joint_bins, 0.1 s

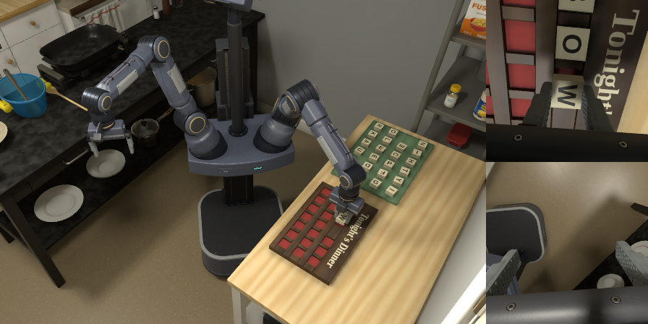R joints 60 -4 29 84 -15 90 -33, 312 -465 299, 0 0 -100, 0 -100 0, 110. L joints -22 47 -54 83 21 58 107, 525 321 60, 0 0 -100, 69 72 0, 33. Torso joints 500. Base. Camera 1422 -132 1338, -69 7 -72, 12 99 -2

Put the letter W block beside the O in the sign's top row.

128 128 128 128 128 128 128 255 129 129 129 129 129 126 127 55 128 128 128 128
